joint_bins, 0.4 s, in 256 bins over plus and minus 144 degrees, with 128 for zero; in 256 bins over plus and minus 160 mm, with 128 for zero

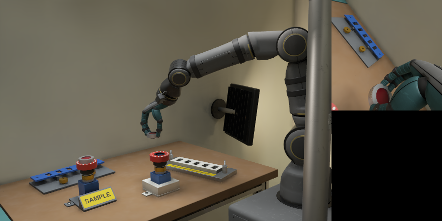R joints -23 1 13 108 -26 40 42, 439 237 160, 1 0 -100, 98 18 1, 32, tips 13 17 105, 19 61 105, 4 62 105. Torso joints 473. Base. Camera -455 858 428, 78 -59 -18, -61 -79 -4

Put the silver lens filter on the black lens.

121 124 117 131 162 128 71 56 128 128 128 128 128 128 128 128 128 128 128 128 128
